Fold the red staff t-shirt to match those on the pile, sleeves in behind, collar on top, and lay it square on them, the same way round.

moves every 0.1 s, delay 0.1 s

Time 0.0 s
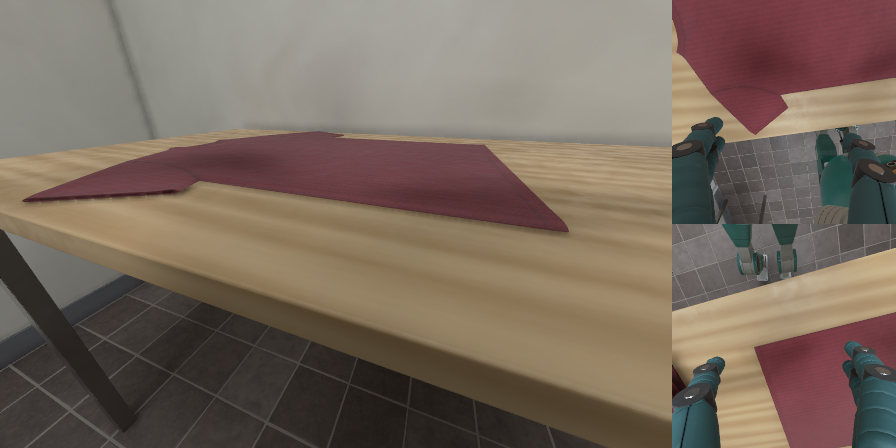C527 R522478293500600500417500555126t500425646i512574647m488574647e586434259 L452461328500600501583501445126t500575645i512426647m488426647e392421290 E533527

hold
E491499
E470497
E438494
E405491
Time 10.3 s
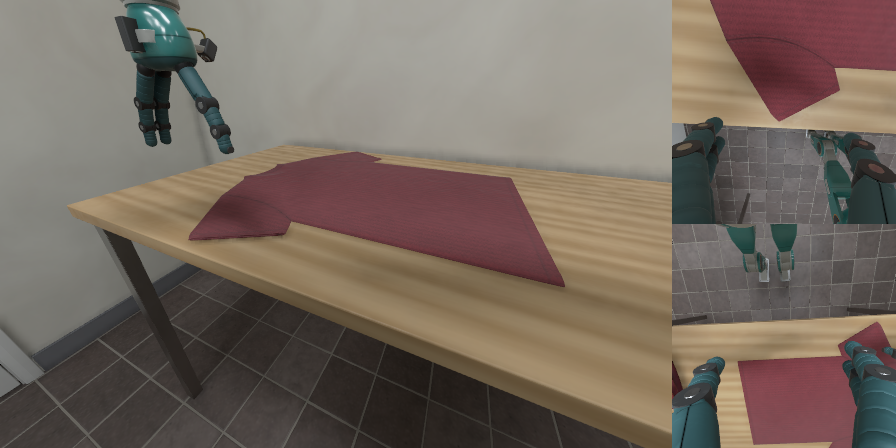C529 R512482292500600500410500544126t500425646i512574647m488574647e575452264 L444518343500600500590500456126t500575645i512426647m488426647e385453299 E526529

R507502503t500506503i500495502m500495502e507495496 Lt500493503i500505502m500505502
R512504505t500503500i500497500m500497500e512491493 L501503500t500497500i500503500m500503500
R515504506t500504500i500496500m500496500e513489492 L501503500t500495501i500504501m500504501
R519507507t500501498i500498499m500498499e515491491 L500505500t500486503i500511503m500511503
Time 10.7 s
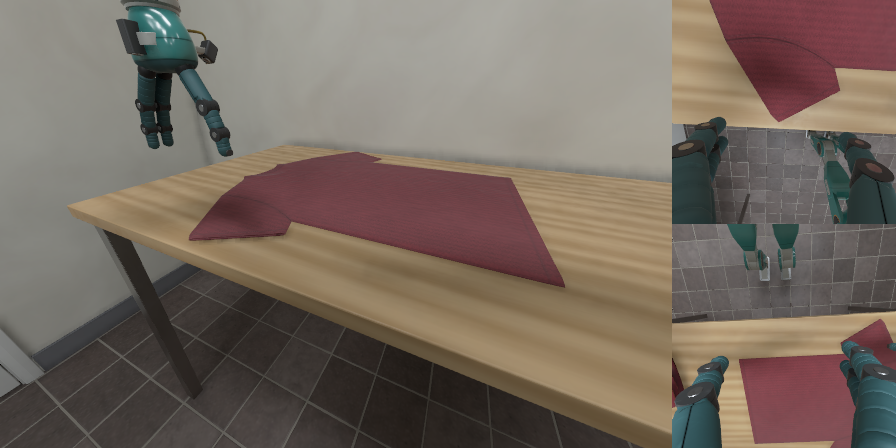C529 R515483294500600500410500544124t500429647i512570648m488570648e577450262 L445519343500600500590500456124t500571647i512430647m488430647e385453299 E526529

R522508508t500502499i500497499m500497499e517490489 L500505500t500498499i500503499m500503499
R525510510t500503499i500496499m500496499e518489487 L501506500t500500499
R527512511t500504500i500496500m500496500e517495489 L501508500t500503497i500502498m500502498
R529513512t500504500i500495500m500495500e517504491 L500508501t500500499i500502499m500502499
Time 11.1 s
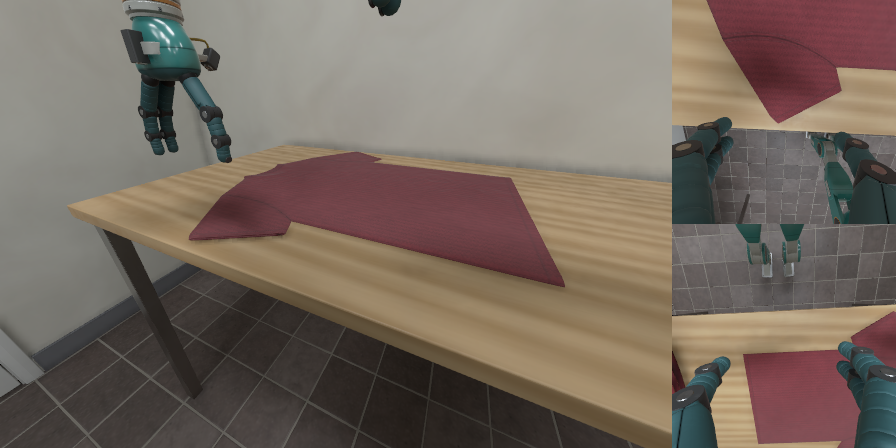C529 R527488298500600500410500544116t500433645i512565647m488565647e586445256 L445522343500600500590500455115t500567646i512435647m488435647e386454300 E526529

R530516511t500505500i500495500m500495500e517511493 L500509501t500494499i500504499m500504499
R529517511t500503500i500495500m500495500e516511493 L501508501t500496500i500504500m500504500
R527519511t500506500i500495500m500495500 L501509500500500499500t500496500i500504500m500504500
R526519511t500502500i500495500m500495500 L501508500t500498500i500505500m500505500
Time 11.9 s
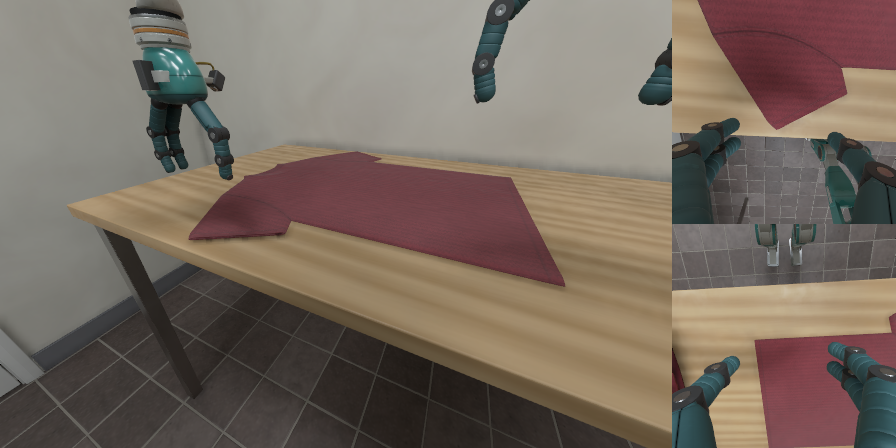C529 R549504307499600500410500544094t500443646i512554647m488554647e597455251 L446529343500600500590499456092t500555646i512445647m488445647e386456301 E526529

R520522508i500495500m500495500 L501509500i500505500m500505500
R519523508i500495500m500495500 L501508501t500494500i500505500m500505500
R518523507t500504500i500495500m500495500 L500508501i500505500m500505500
R516524506t500501500i500495500m500495500 L500509500t500499500i500505500m500505500
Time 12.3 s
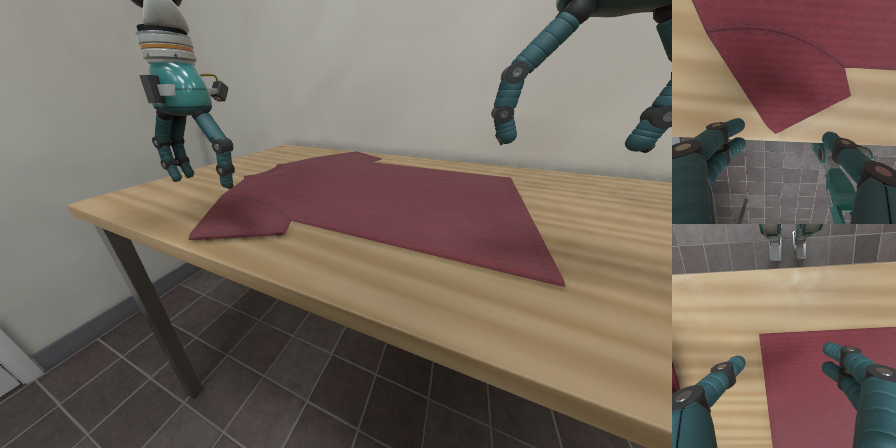C529 R557512310500600500410500545084t500449646i512549647m488549647e600460250 L446532343500600500590500456083t500550646i512450647m488450647e387457302 E526529

R515524506t500505500i500495500m500495500 L501509500t500496500i500505500m500505500
R514524506t500502500i500495500m500495500 L501508500t500499500i500505500m500505500
R513525505t500507500i500495500m500495500 L501508500t500494499i500505500m500505500
R511526505t500508500i500495500m500495500e501509499 L501508500t500493499i500505500m500505500
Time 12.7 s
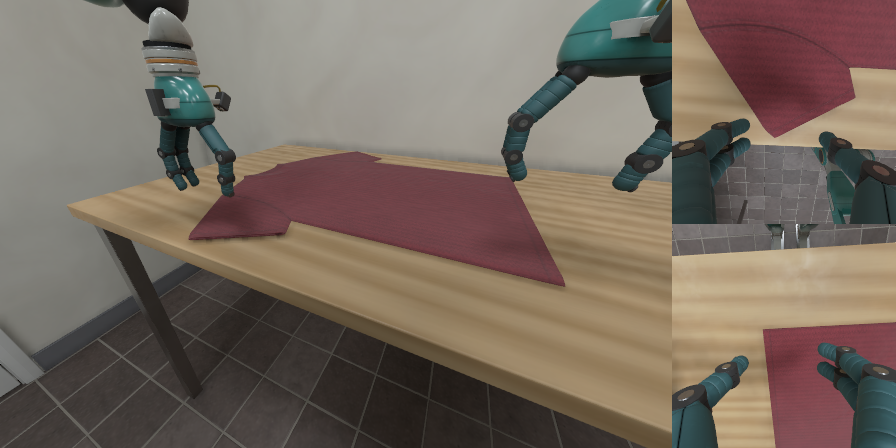C529 R563523312500600500411500545075t500452646i512544646m488544646e601465249 L446535344500600500590500455075t500548646i512456647m488456647e387458302 E526529

R509526504t500507500i500495500m500495500 L501508500t500494500i500505500m500505500
R507523503i500495500m500495500 L500506501t500496500i500505500m500505500
R506523502t500504500i500495500m500495500 L500506501t500495500i500505500m500505500
R504519502t500505500i500495500m500495500 L501505500t500495500i500505500m500505500
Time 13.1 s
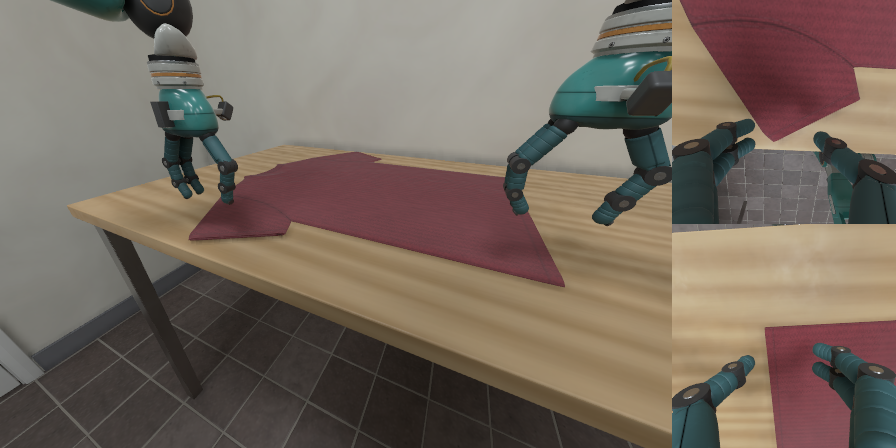C529 R567534314500600500411500545062t500459646i512538647m488538647e602470248 L446539344500600500590500456063t500541645i512461647m488461647e388460303 E526529

R503516502t500505500i500495500m500495500 L501504500t500495500i500505500m500505500
R502511501t500505500i500495500m500495500 L500503500t500495500i500505500m500505500
R502508501t500503500i500498500m500498500 L500502500t500495500i500504500m500504500
Rt500511498i500492499m500492499 Lt500493499i500506499m500506499
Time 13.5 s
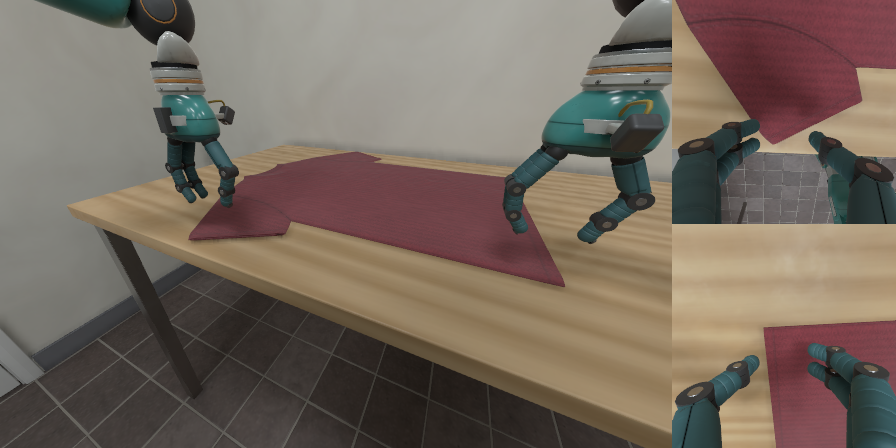C529 R569540315500600500411500545051t500465646i512533647m488533647e602474248 L447540344500600500590500455050t500534645i512467647m488467647e388461303 E526529

Rt500502500i500498500m500498500 Lt500498500i500502500m500502500
Rt500508498i500494499m500494499 Lt500493499i500506499m500506499
Rt500497501i500502501m500502501 Lt500501500i500499500m500499500
R500501500 L500501500
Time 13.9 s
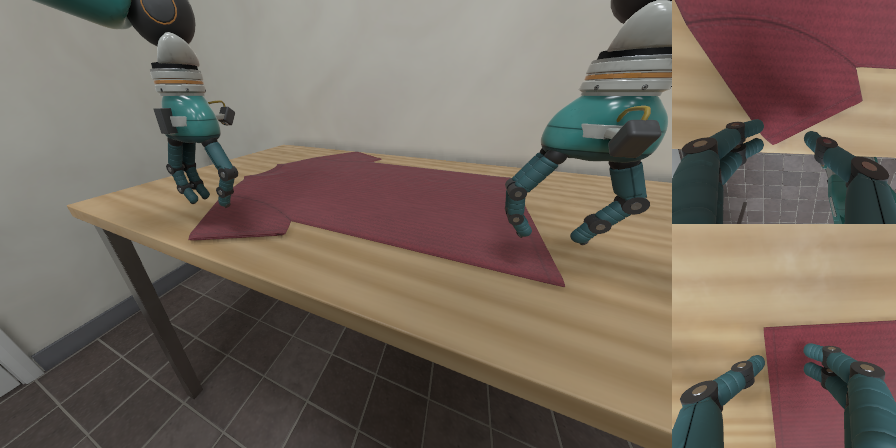C529 R569540315500600500411500545040t500472645i512528646m488528646e602475248 L447540344500600500590500455040t500529645i512471646m488471646e388461303 E526529

R499504499t500496501 L499504500t500503501
R499508499i500501500m500501500 L499508500
R498512499500499500500 L499512499
R498515500 L499515499
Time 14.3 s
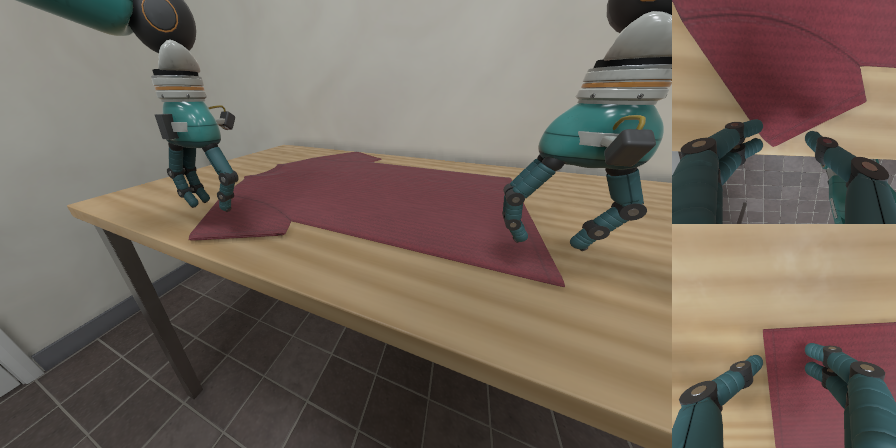C529 R568544314500600500410500544046t500468646i512531647m488531647e601476248 L446543344500600500590500455046t500532646i512469646m488469646e388462304 E526529

R498516499 L498517499
R498516499 L498516499
R498513499501500499500 L499513499
R499509500 L499510499
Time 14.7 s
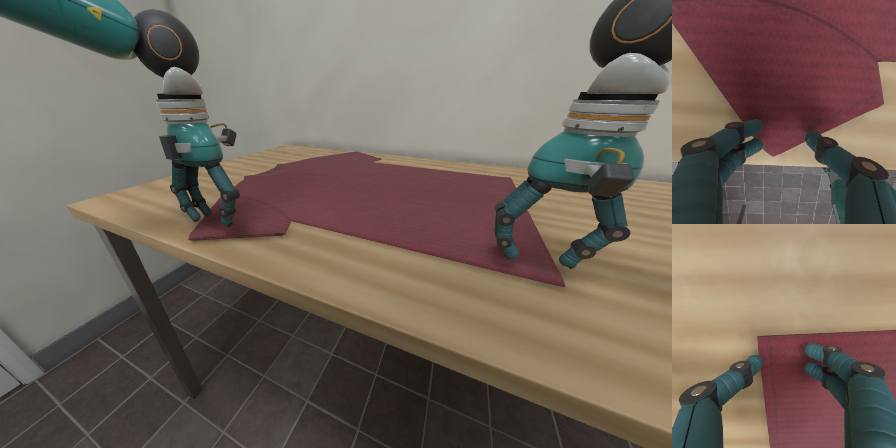C529 R567550314500600500410500544046t500468646i512531647m488531647e601479248 L446549343500600500590500455046t500532646i512469646m488469646e389464304 E526529

R500505500 L499506499
R500502500
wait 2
R500501500 L500500500
R500502500 L500502500
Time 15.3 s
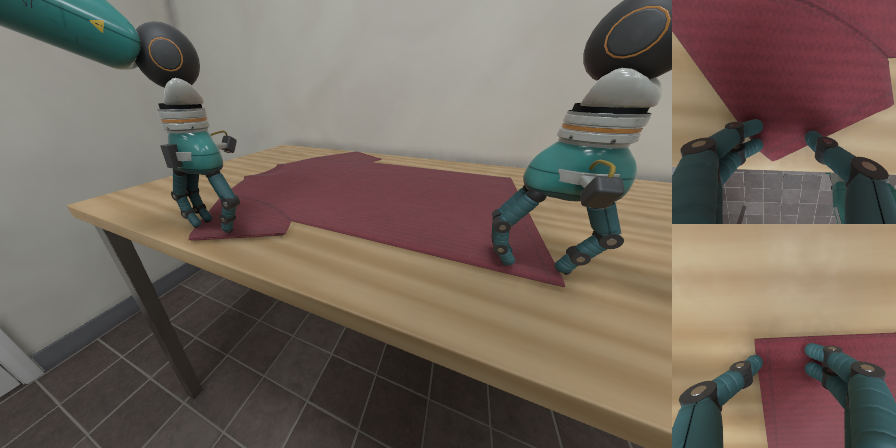C529 R567551314501600501410500544046t500468646i512531647m488531647e600481248 L445552343500600500589500455046t500532646i512469646m488469646e389465304 E526529

R500503500 L500503500
R500504500 L500503500
R500504500 L500503500
R500504500 L500504500
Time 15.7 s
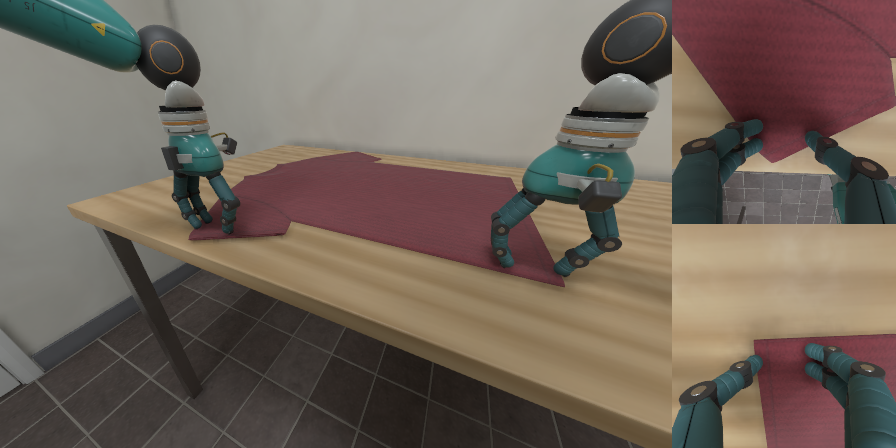C529 R567553314501600501410500544046t500468646i512531647m488531647e600481248 L446552343500600500589500455046t500532646i512469646m488469646e389466305 E526529

R500503500 L500504500
R500504500 L500504500i500500501m500500501
hold
Ri500501500m500501500
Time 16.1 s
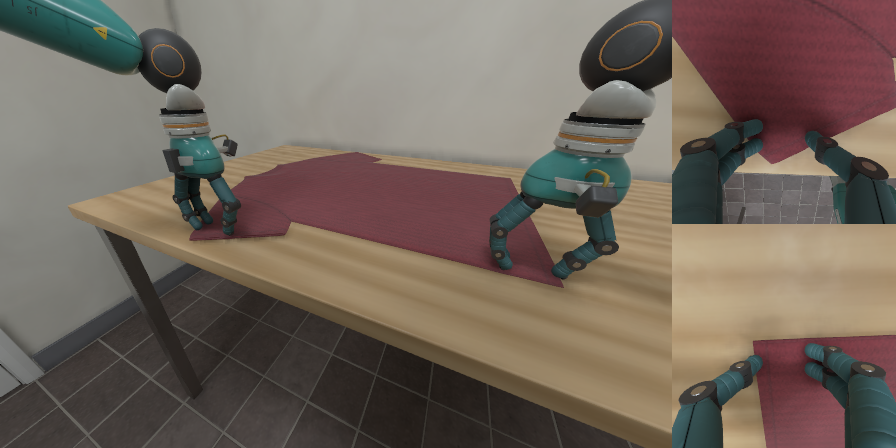C528 R567554314500600501410500544046t500468646i512530646m488530646e600482249 L446553343500600500590500456045t500532646i512469646m488469646e389466305 E526529

hold
L500503500500500500500i500499501m500499501
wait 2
Lt500501500
Lt500501499
hold
Rm500502501
Ri500502501 Lm500498500
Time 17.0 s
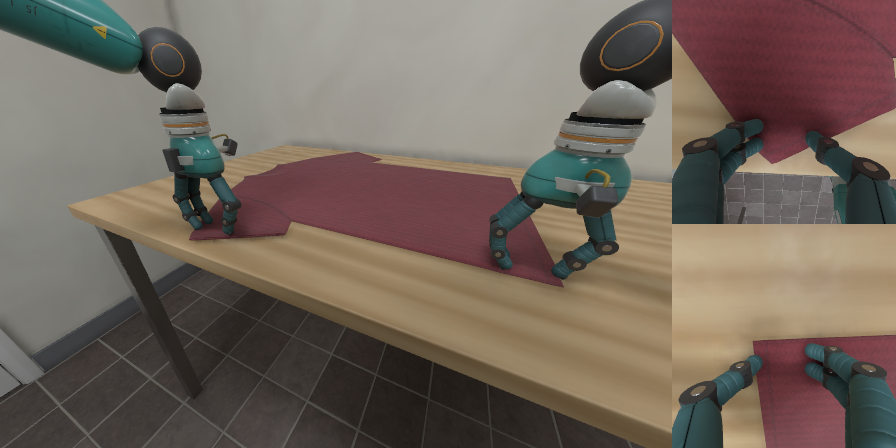C528 R567553314500600501410500544046t500468646i512531646m488531646e600482248 L445553343500600501590501456046t500533645i512470647m488470647e389466305 E526529

Rt500504499i500499500m500499500 Lt500498500i500502500m500502500
R499503500t500510498i500494499m500494499 L500503500500500501500t500491499i500507499m500508499
R498504501500500501500t500518495i500486497m500487497 Lt500482496i500515497m500515497
R498503501t500526491i500479495m500479495 Lt500472490i500523493m500523493
Rt500525490i500478494m500478494 Lt500474490i500522493m500522493
R499502500499500499500t500514495i500486497m500485497 Lt500485495i500514496m500514496
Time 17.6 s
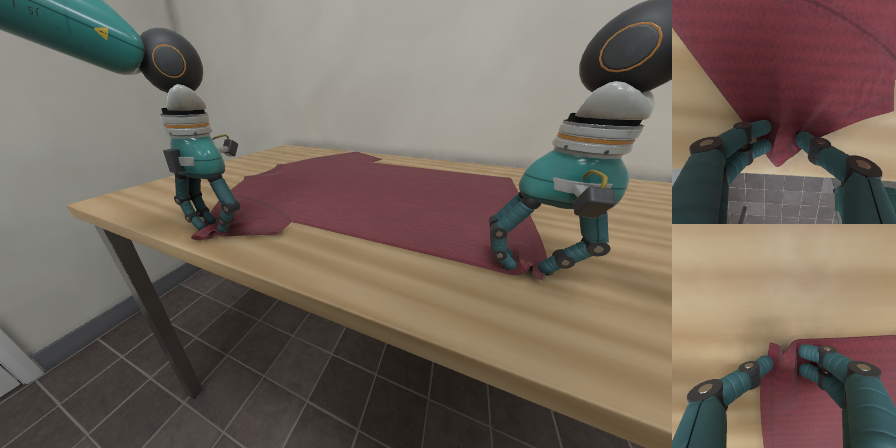C529 R567554314499600501410499544020t500484641i512520644m488521644e600482248 L445553343499600501590502456018t500517641i512482644m488482644e389466305 E526529

Rt500502501i500494500m500494500 L500502500t500497500i500504500m500505500
R498502501t500497504i500499502m500499502 Lt500505504i500496503m500496503
R498503501t500497503i500500501m500500501 L500502500t500513506i500490504m500490504
R498504500t500493504i500504502m500505502 L500503500t500515506i500488504m500487504
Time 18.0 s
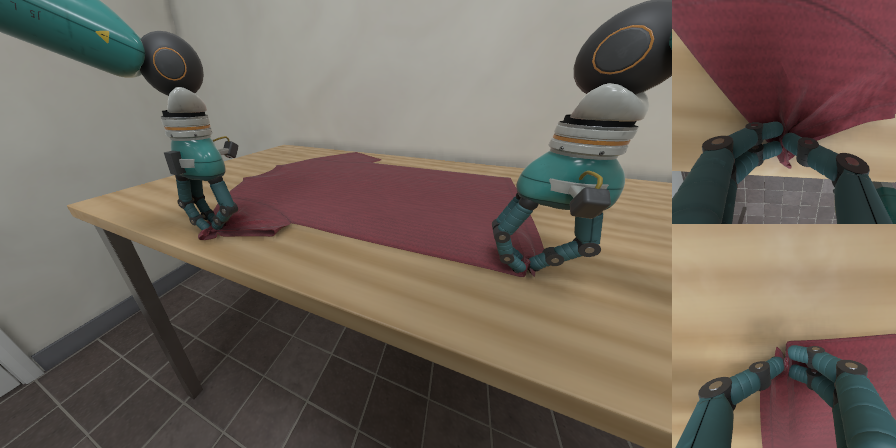C529 R566554315500600501410500544003t500491640i512511643m488511643e599482249 L446554343499600501590501456000t500508639i512491642m488491642e389467305 E526529

R498504500t500491504i500508503m500508503 Lt500512505i500490504m500489504
R498504501t500490503i500509503m500509503 Lt500510504i500491503m500491503
Rt500492503i500507503m500507503 Lt500502501i500498501m500498501
R499505501t500494503i500506503m500506503 L499505500499500500500t500493498i500505499m500506499
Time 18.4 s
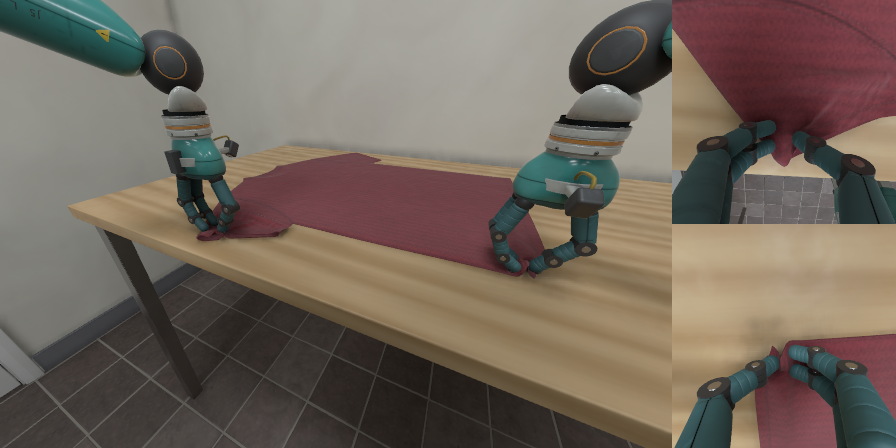C528 R565554315500600501410500544013t500484644i512514644m488515645e599483250 L446553344499600501590501456019t500518644i512482646m488482646e389467305 E526529

R498505501t500500501i500502502m500502502 Lt500483494i500513496m500514496
R498504501t500510497i500494499m500494499 L499504500t500474487i500521492m500521492
R498504501t500521491i500486495m500485495 L500502500t500477488i500519492m500519492
Rt500527485i500480491m500480491 L501501500t500483491i500515494m500515494
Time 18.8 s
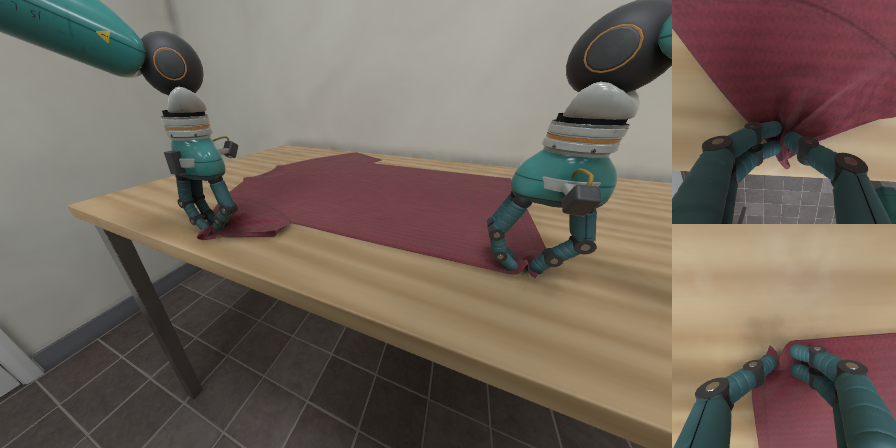C528 R565554315500600501410500544013t500484644i512514645m488514645e598482250 L445554343499600501590501456000t500507640i512491643m488491643e389467305 E526529

R499502500t500522488i500482492m500482492 Li500514495m500514494
R499502500i500483493 L500502500
R498503501 L500503500t500483490i500515493m500516493
R498503501t500521488i500483492m500483492 Lt500482490i500516493
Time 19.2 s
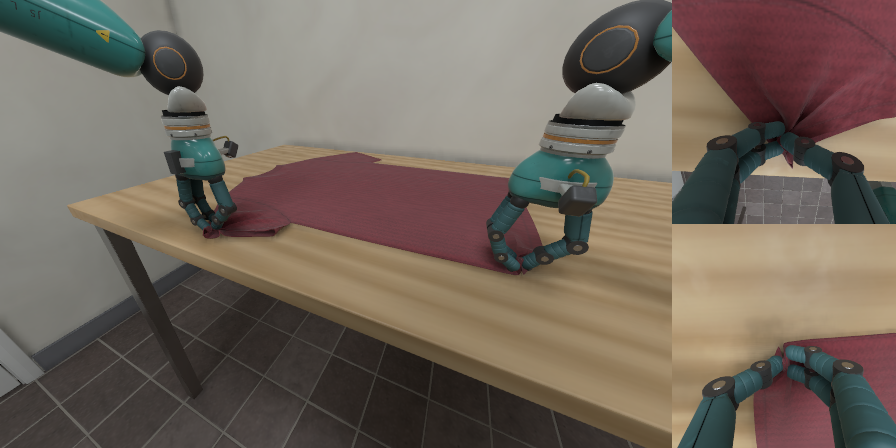C529 R564554316500600501410500544000t500492642i512509644m488509644e598483250 L445554343499600501590501456000t500505640i512493643m488493643e389467305 E526529

R498503501t500522487i500483492m500482492
R498504501
Lt500481489i500517492m500517492
hold
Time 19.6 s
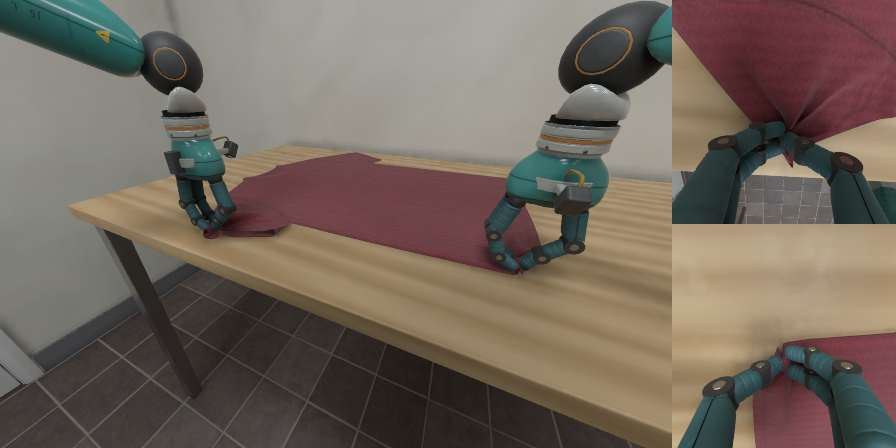C528 R564554316500600501410500544000t500492642i512509644m488509644e597483251 L445554343499600501590501456000t500505641i512493643m488493644e389467305 E526529

hold
Ri500482492
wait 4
R499503500 L500504499
R499502498 L500503498
R498501497 L499501497499500499500
R498498495 L497498494
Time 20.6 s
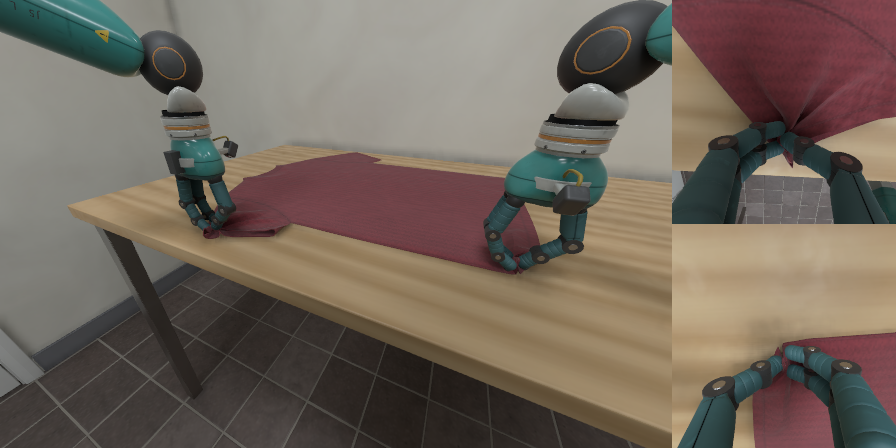C529 R563554316500600501410500544000t500492642i512509644m488509644e598483250 L445554343499600501590501456000t500505641i512493644m488494644e389466305 E526529

R497495492 L496496492
R496493490 L495493491t500480488m500517491
R496494488499501500500 L495493489i500517491
R495497486 L493496487499500500500m500518491
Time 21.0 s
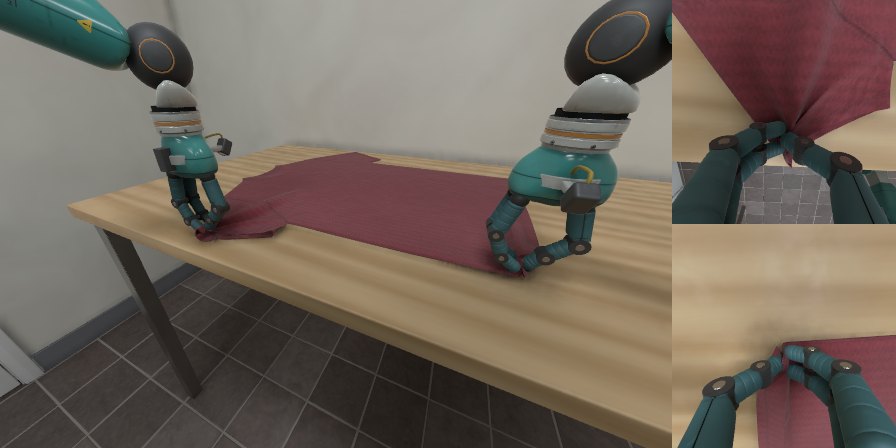C529 R562552312500600501410500544000t500491642i512509644m488509644e600481249 L444551339500600500590500456000t500505641i512494644m488494644e386463302 E526529

R493499484 L492499485
R492500483 L492499484
R492500482 L492499483i500518491
R492501482 L491500483
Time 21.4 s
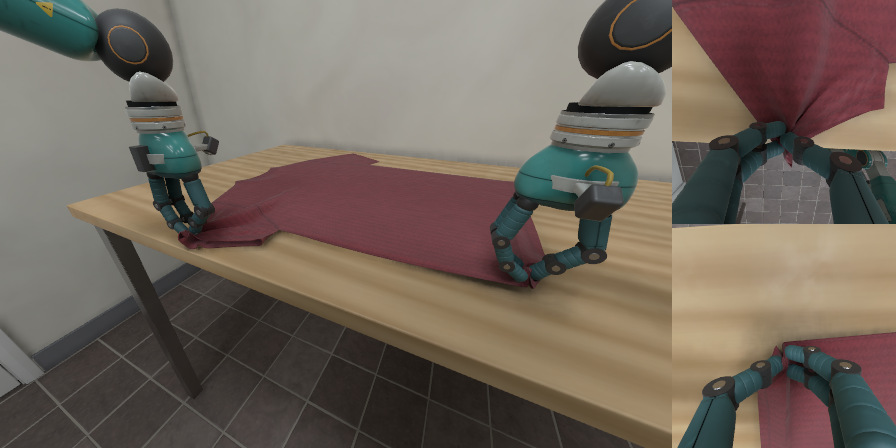C529 R559551306500600500411500545000t500491642i512509644m488509644e602481247 L441551334500600500590500456000t500505641i512494644m488494644e383461299 E526529

R492501482 L491500482
R492501481 L491500482
R492501481 L490500482
R492501481 L491500482
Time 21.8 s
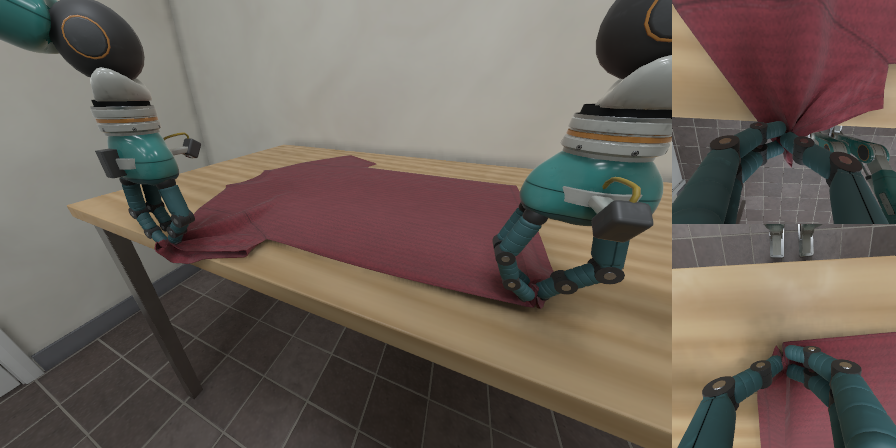C529 R556551299500600500411500545000t500491642i512509644m488509644e605482244 L437550326500600499590500456000t500505641i512494644m488494644e380458295 E526529

R491500481e505498495 L491500481
R491500480499500501500e504498496 L490500480
R491500480 L490499481
R491501480 L490500480
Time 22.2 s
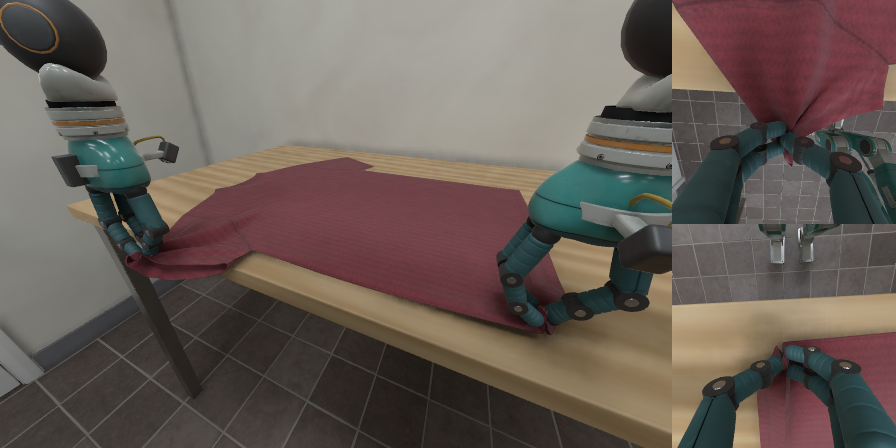C529 R552551291500600500411500545000t500491642i512509644m488509644e607481242 L433550318500600500590500456000t500505641i512494644m488494644e377454289 E526529

R490500480 L491500480
R490500480 L490500480500501500500
R490501480 L490500480
R490501480 L490500480
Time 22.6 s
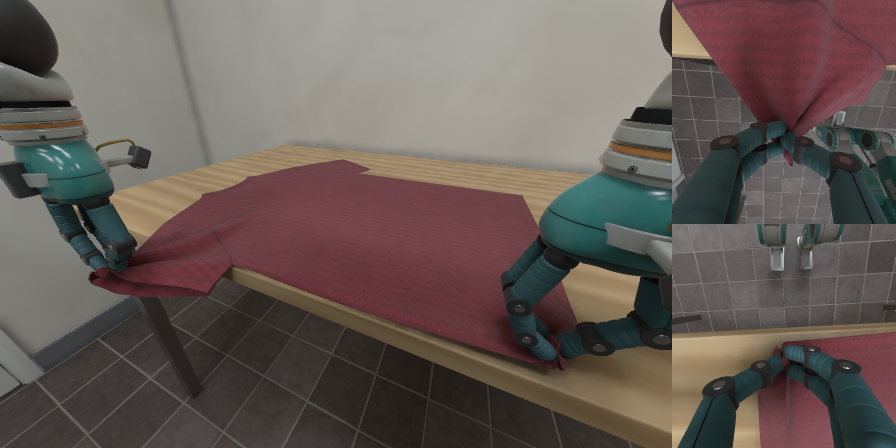C529 R548551282500600500411500545000t500491642i512509644m488509644e608482240 L429550310500600500590500455000t500505641i512494644m488494644e374449284 E526529

R490500480 L490500481
R491500482 L491500482
R492500485 L492500484
R493500488 L493500488
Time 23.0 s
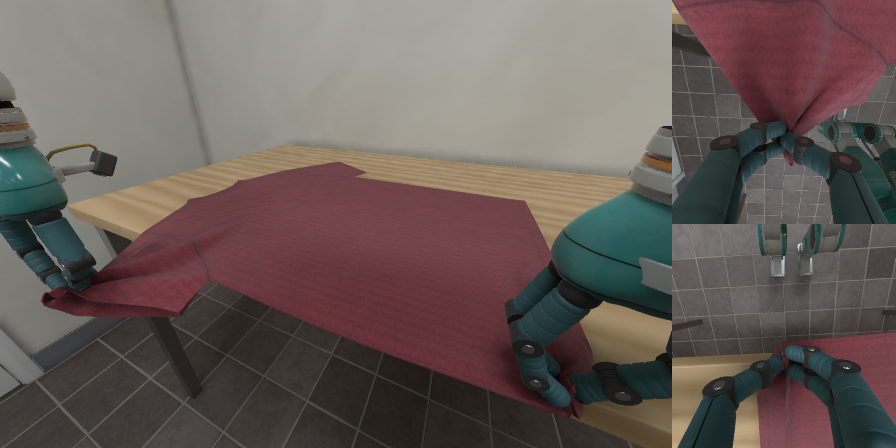C529 R543551274500600500411500545000t500491642i512509644m488509644e608483239 L425550302500600500589499455000t500505641i512494644m488494644e373444279 E526529

R494500490 L494500490e505486497
R496500492 L496500492500499500500e511481502
R497500494 L497500494e515479506
R498500496 L499500495e515483507
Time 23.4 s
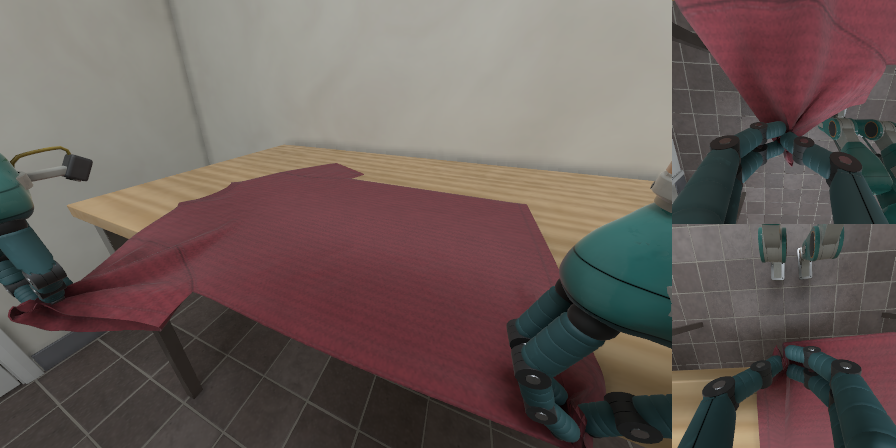C529 R541551270500600500411500545000t500491642i512509644m488509644e608484239 L422550297500600500590500456000t500505641i512494644m488494644e375438277 E526529

Le509491505
L500501499499501499500
hold
L500500500500500500500
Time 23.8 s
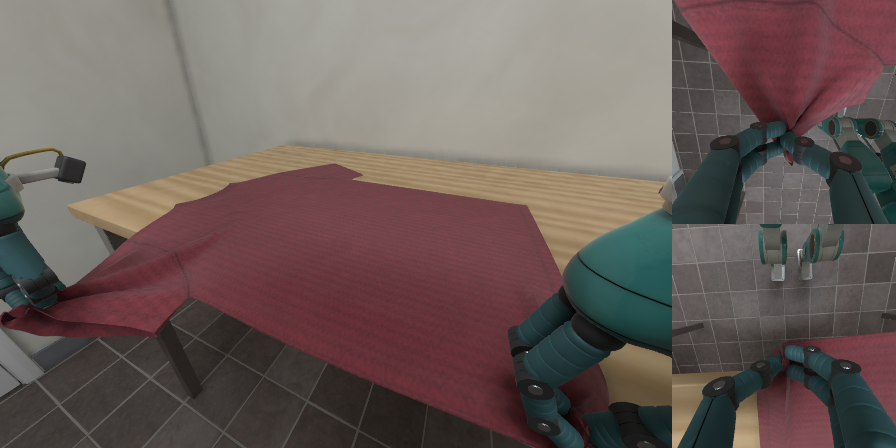C529 R540551269500600500411500545000t500491642i512509644m488509644e608484239 L422550296501600499589499455000t500505641i512494644m488494644e378434279 E526529

L500500499
hold
hold
hold
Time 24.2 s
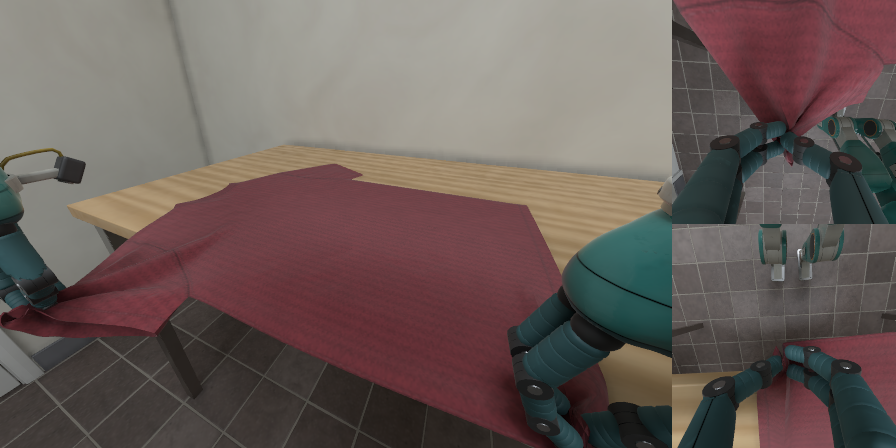C529 R540551269500600500411500545000t500491642i512509644m488509644e608484239 L422550296501600499589499455000t500505641i512494644m488494644e378434279 E526529

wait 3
L500499501
R500499501 L501497502
R500498501 L501495502
R501497501 L501494503
R501497501 L502491504
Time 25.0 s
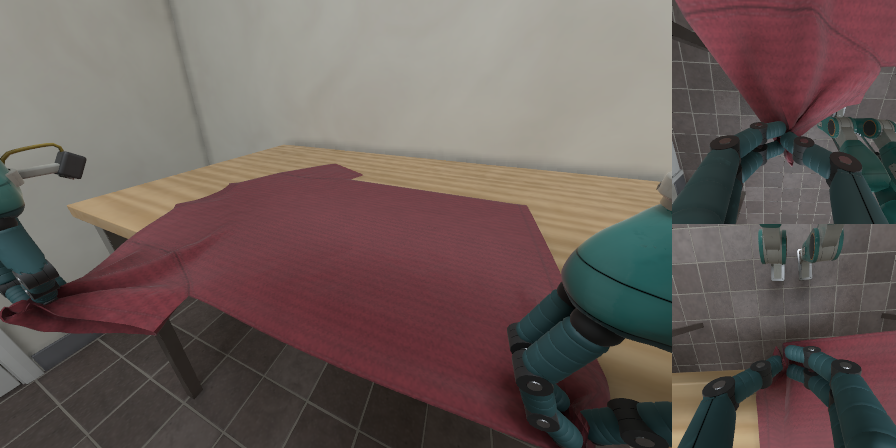C529 R540551269500600500411500545000t500491642i512509644m488509644e608484239 L422549297500600499589499455000t500505641i512494644m488494644e379433278 E526529

R501496502 L503489504
R501495503 L503487506
R502495503 L503484508
R502494503 L504481509
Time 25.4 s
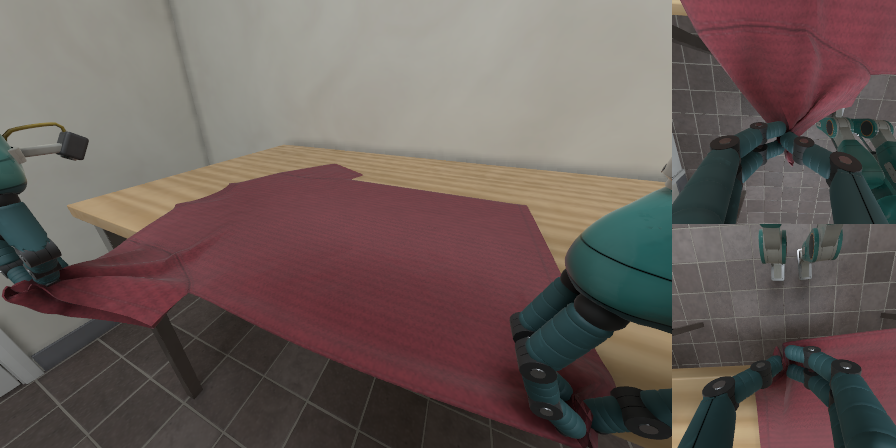C529 R541549270500600500411500545000t500491642i512509644m488509644e608483239 L424543299500600499589499455000t500505641i512494644m488494644e381428276 E526529

R502493504 L506480510
R502492505 L506479513
R503492506 L507477515
R503491507 L508476516
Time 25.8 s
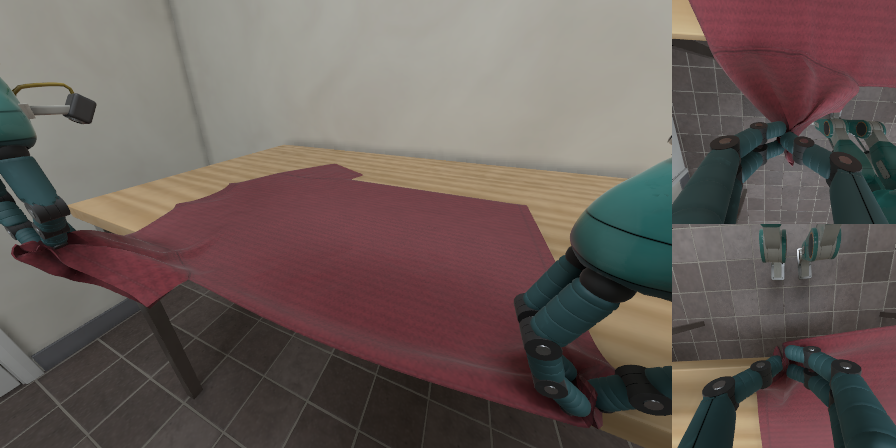C529 R542546272500600500411500545000t500491642i512509644m488509644e608481240 L426535304500600500590499455000t500505641i512494644m488494644e382425274 E526529

R504492507 L508477516
R504492507 L508479517
R504492507t500523487 L509480518
R503493508 L510481520
